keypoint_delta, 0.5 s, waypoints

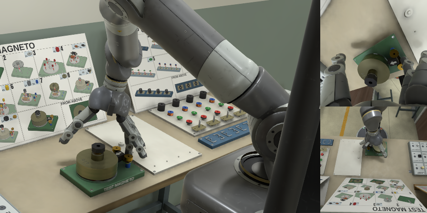R -93 711 1314, -17 98 -2, 98 18 11, 152, tips 0 -93 176, 30 125 157, 0 90 178, -30 124 157. Camera 778, 5 40 91, 99 -11 0

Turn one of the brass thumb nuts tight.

R511504478504501502495500500t500501500i500500500m500499500r500499501
